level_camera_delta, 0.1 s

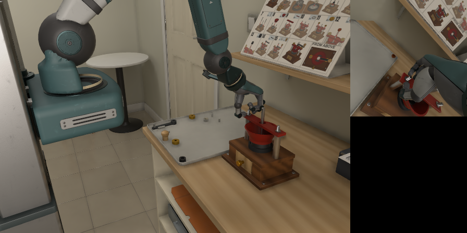R 220 375 836, 7 100 3, 92 -7 38, 13, tips 17 26 106, 18 65 108, 7 43 74. Base. Camera 525, -2 40 92, 100 4 0

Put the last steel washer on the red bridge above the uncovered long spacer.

R500477500500500500501t501501501i500500500m500500500 B500500500
